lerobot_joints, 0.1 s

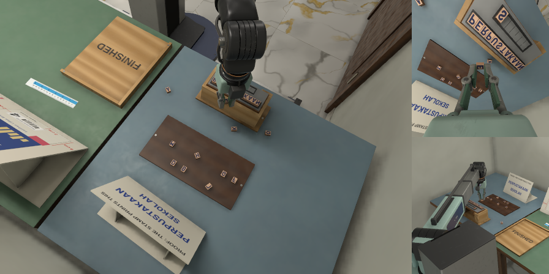R joints 54 90 160 154 0 -90 -6, 510 -622 123, 0 0 -100, 74 67 0, 15. Torso joints 644. Camera 603 -978 743, -13 36 -92, 86 50 7
{"j1.pos": 53.5, "j2.pos": 89.8, "j3.pos": 159.8, "j4.pos": 153.8, "j5.pos": 0.0, "j6.pos": -89.7, "j7.pos": -5.7, "grip.pos": 15, "t1.pos": 643.9}

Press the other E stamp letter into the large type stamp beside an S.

{"j1.pos": 51.4, "j2.pos": 90.6, "j3.pos": 135.9, "j4.pos": 130.0, "j5.pos": 0.1, "j6.pos": -90.5, "j7.pos": -26.1, "grip.pos": 0, "t1.pos": 643.9}
